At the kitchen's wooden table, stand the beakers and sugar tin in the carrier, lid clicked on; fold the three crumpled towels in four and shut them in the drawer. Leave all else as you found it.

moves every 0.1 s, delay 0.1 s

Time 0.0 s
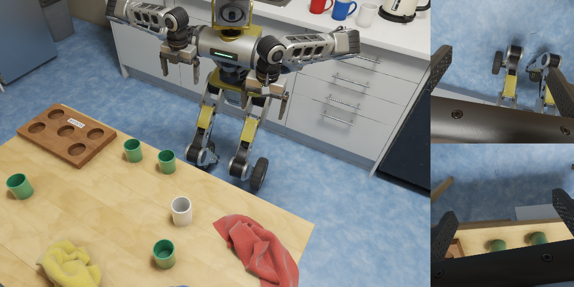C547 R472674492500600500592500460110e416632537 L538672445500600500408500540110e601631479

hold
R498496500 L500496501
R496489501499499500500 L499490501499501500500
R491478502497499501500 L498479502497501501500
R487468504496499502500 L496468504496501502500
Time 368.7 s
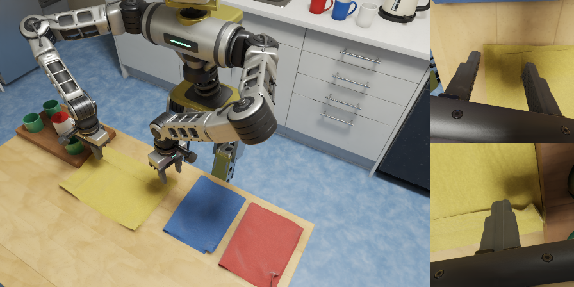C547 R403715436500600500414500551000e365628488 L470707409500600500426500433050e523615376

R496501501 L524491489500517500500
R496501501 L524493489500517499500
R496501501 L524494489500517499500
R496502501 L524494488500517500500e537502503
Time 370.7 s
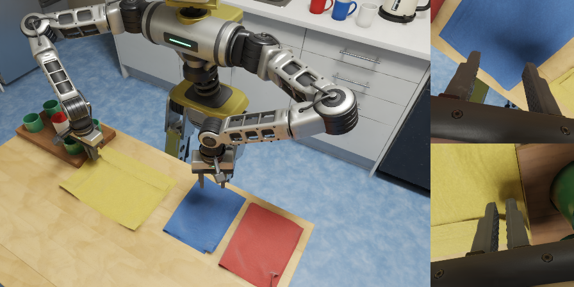C547 R398718437500600500414500551002e364629491 L500699394500600500400500501050e566616384

R501507503
R501507505500499500500
R502506508
R504505510
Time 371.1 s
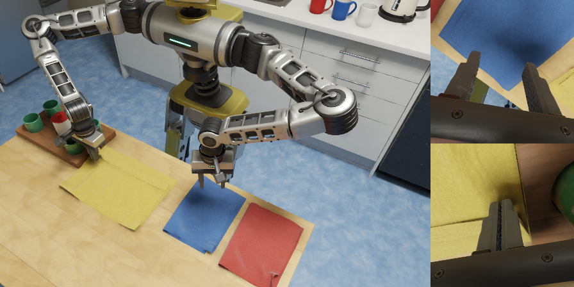C547 R398720439500600500414500551002e364630492 L500699394500600500400500501050e566616384

R506503512
R506502512
R507501513
R507500513
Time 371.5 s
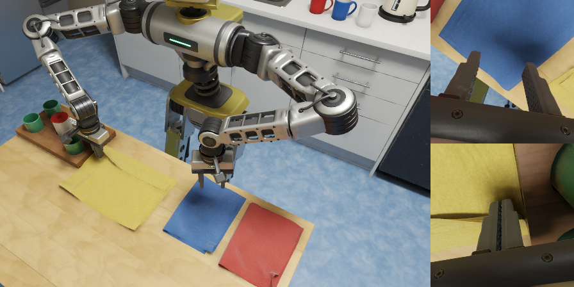C547 R401721444500600500414500551002e364631494 L500699394500600500400500501050e566616384

R508500512
R509500509
R511500505
R512500502
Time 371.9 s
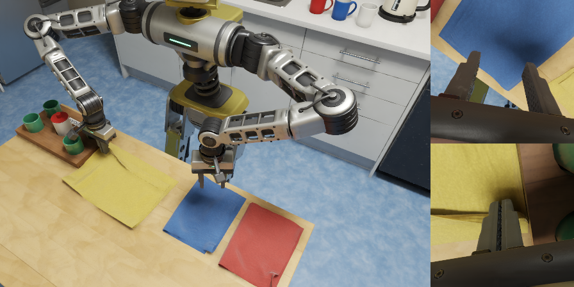C547 R405721448500600500414500551002e363631496 L500699394500600500400500501050e566616384

R511500499
R510500497
R509500496
R507500497
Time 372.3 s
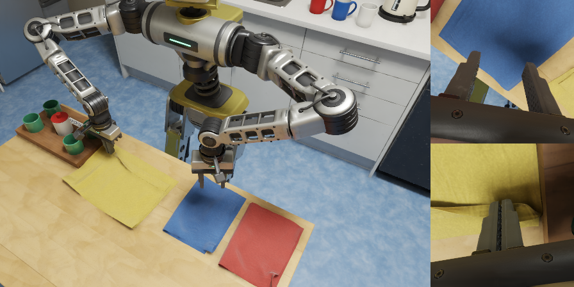C547 R409721447500600500414500551002e364633493 L500699394500600500400500501050e566616384

hold
hold
hold
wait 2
R502500499
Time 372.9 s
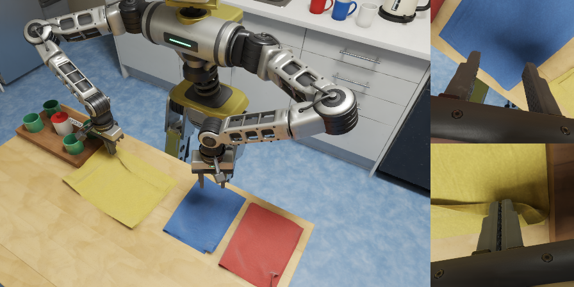C547 R411721447500600500414500551002e364633491 L500699394500600500400500501050e566616384

R504500498
R508500495e503500488
R512500493e504500484
R515500492
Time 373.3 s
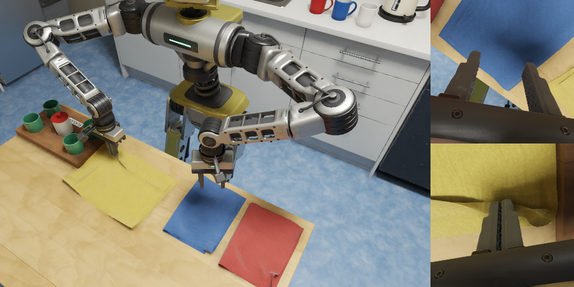C547 R414721445500600500414500551002e365634487 L500699394500600500400500501050e566617384

R515500492
R516500492
R516500491
R516500491
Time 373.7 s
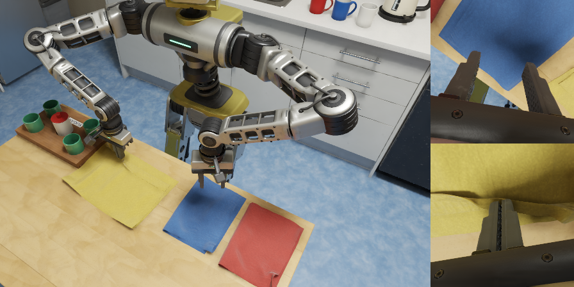C547 R421721441500600500414500551002e368636480 L500699394500600500400500501050e566617384

R516500492
R516500492
R516500491
R516500491500501500500
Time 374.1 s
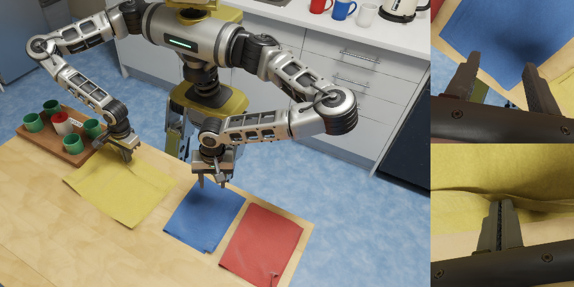C547 R428721437500600500414500551002e372638473 L500699394500600500400500501050e566617384

R516500492e509501484
R515499492
R512499492
R509500495
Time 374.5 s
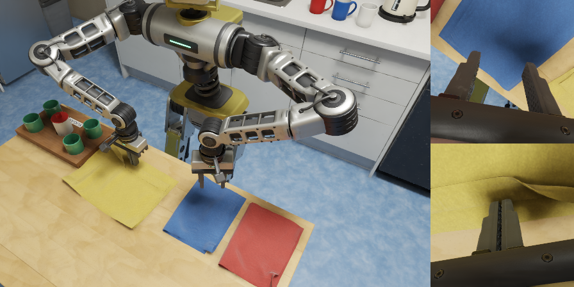C547 R433721434500600500414500551002e375638467 L500699394500600500400500501050e566617384

R506500497
R503500499
hold
hold
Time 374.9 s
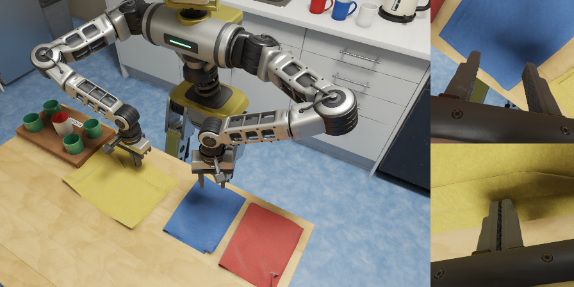C547 R436721433500600500414500551002e377639465 L500699394500600500400500501050e566617384

hold
R493495501500502500500
R486490502500505500500
R482489504499509500500
R480490505500513500500
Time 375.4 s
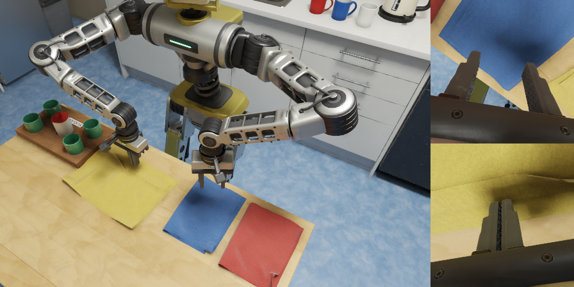C547 R433719433500600500416500554002e375638467 L500699394500600500400500501050e566617384

R477492505500516500500
R475494505500517500500
R475497507500517500500
R476498507500517500500e490494522
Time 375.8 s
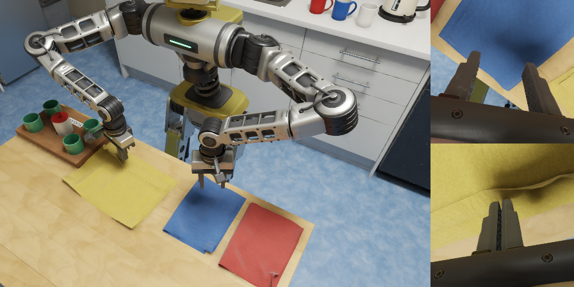C547 R423715436500600500430500572002e369635477 L500699394500600500400500501050e566617384

R477498506500518500500
R478498505500517500500
R482499504500513500500
R486499503500508500500
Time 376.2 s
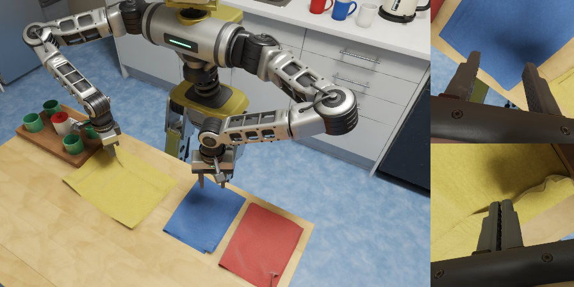C547 R413714439500600499452501587002e365633487 L500699394500600500400500501050e566617384

R492499502500504500500
hold
hold
hold
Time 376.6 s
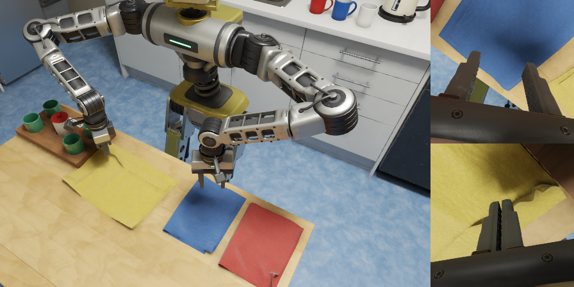C547 R409714440500600499459501591002e364633491 L500699394500600500400500501050e566617384

R498499497500502500531 L494501498500498500500
R495498494500504500500 L488502495500496500500
R492496491501507500500 L481502493500493500500
R490495488501511500500 L476503492500489500500
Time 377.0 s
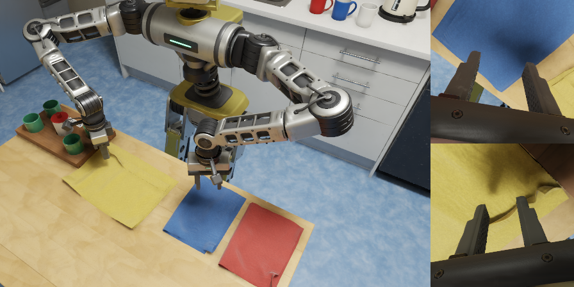C547 R407713437500600500464500593033e365633490 L495699392500600500400500495050e561617381

R488494485500513500500 L471504491500486500500
R487493483500515500500 L467504490500484500500
R486493483500516500500 L464504489499483501500e463500491
R485493482500516500500e502495492 L464504488499483501500
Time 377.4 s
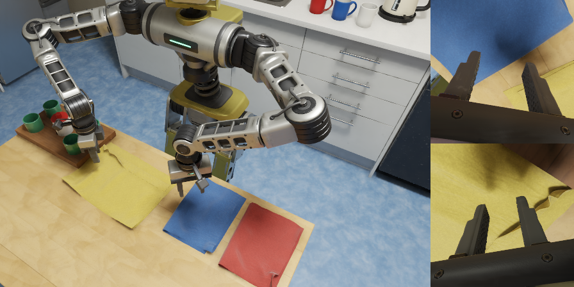C547 R401710430500600500486500599033e365632488 L481701388500600500404500472050e546617377

R485494483500516501500 L464504488500484500500
R484496483500515501517 L464505488500484500500
R484500485501515500500 L465507488500484500500
R483503486502516499500 L465508488500484500500
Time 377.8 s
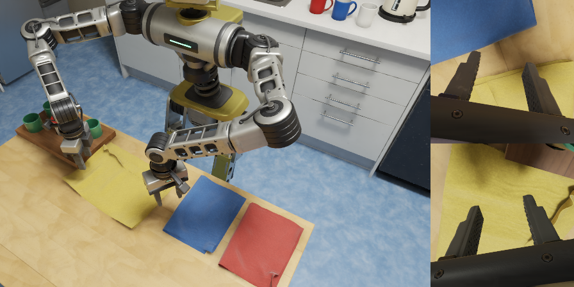C547 R394709423500600501510499600050e366631485 L465703383501600500414501449050e530619376

R482506487502516499500 L467511488501484500500
R482508488502515499500 L468513489502484499500
R483508489502515500500 L470514489502484498500
R483508489503515500500 L472514489502484498500
